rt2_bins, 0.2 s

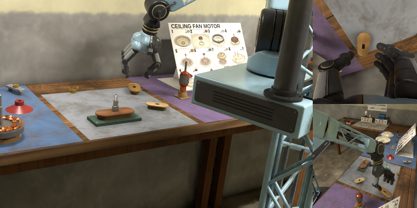R 691 -128 89, 28 -4 -96, 63 76 15, 59, tips 0 -42 176, 30 41 178, 0 40 178, -30 41 178. Camera -452 1152 540, 59 -74 -32, -75 -65 10

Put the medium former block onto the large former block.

0 128 128 127 128 128 128 122 128 124 128 128 132 128 128 132 128 128 132 128
